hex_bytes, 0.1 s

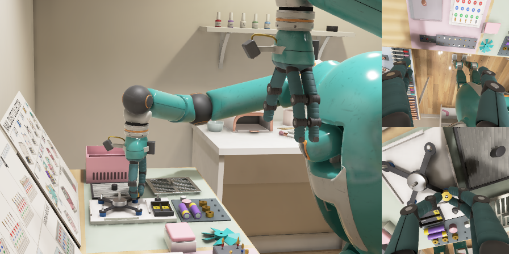R -121 440 1260, 0 100 2, 6 -1 100, 9, tips 0 -14 144, 12 13 146, -12 13 146. L 161 163 834, 0 100 0, -25 0 97, 126, tips 0 75 145, 12 -74 147, -12 -74 147. Base. Camera 481, 1 21 98, 100 -4 0

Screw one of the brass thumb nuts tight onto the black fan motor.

800800800800800800FFF8007C982180082B814800831816800800800800800800000800800800800800800800800800800800800
